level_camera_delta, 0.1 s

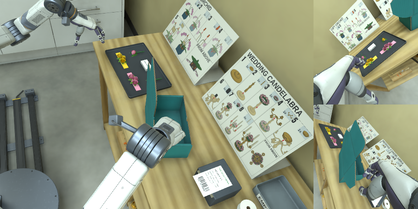R 83 647 392, 2 99 13, 52 -12 85, 29, tips 15 25 124, 21 68 125, 4 70 125, -12 71 122, -27 73 109. L -214 740 932, 0 100 0, -94 0 -35, 96, tips 15 12 123, 21 -106 124, 4 -106 125, -13 -107 122, -28 -104 102. Base. Camera 1718, 9 77 63, 99 -11 0

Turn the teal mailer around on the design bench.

R536540506503481497502t500499501i500502501m500500500r500500500l500500500 L500500500
